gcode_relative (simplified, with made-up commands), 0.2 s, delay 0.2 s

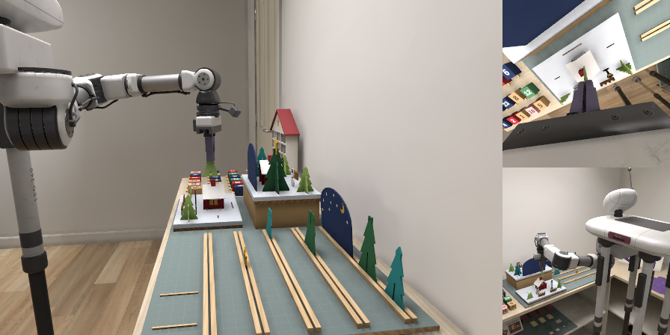R 590 257 186, 1 0 -100, -29 -96 0, 3. Base. Camera 571 -772 334, 13 98 -17, 99 -14 -1

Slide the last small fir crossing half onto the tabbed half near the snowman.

G91 G1 X-20.8 Y41.2 Z0.2 A-0.1 B0.0 C5.3 S0.0
